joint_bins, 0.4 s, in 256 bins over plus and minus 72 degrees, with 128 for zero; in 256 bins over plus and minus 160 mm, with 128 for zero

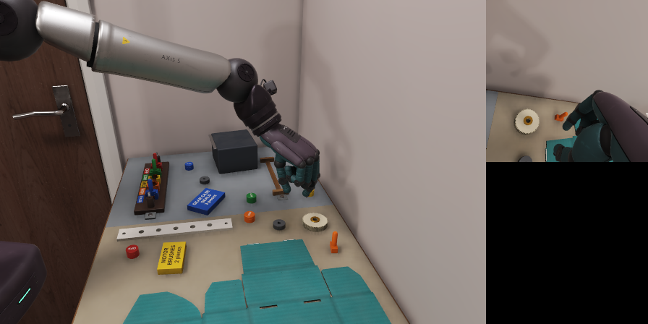R joints -51 39 -19 73 -22 48 64, 593 335 110, 0 0 -100, 97 -23 0, 11, tips 15 28 125, 15 66 126, 7 43 74, -10 40 66, -22 39 59. Torso joints 599. Base. Camera 605 -289 483, -16 88 -45, 99 17 -3

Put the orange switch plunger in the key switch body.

137 144 126 113 132 130 131 29 128 128 128 128 128 128 128 128 128 128 128 128 128 128 128 128 128 128 128
